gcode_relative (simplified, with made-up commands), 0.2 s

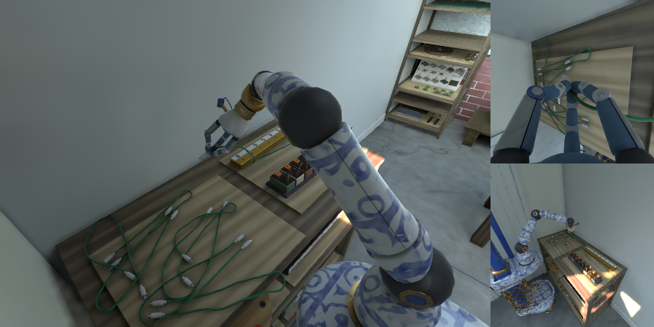R 638 -12 1064, 40 51 -77, -47 -60 -64, 1, tips 0 -11 147, 5 3 148, -8 4 148. Base. Camera 95 378 1537, 56 -54 -63, -71 -70 -3

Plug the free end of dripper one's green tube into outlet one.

G91 G1 X-0.2 Y0.1 Z1.2 A0.0 B0.0 C0.0 S0.0
